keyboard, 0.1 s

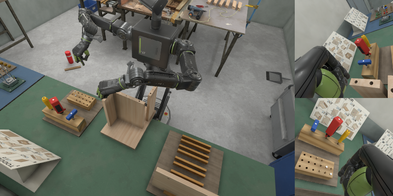R -374 694 840, -5 100 -8, -62 -9 -78, 0, tips 21 44 80, 17 47 124, 6 44 75, -10 40 66, -22 39 60. L -185 643 540, -34 94 5, 93 33 12, 0, tips 21 -44 80, 17 -47 124, 6 -43 74, -9 -40 66, -22 -39 60. Base. Camera 1778, 4 77 64, 100 -6 0

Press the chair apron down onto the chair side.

R> d15 r4 s17 k1 q2
